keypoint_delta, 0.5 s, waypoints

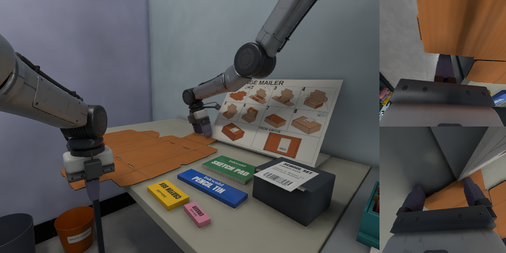R 64 233 868, 28 96 -9, 38 -19 -91, 85. L -228 261 414, 0 100 0, 79 0 61, 0. Base. Camera 260, 0 23 97, 100 -1 0

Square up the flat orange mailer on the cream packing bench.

R514517489476498500500508525 L485454529498501503498501503 B500500500
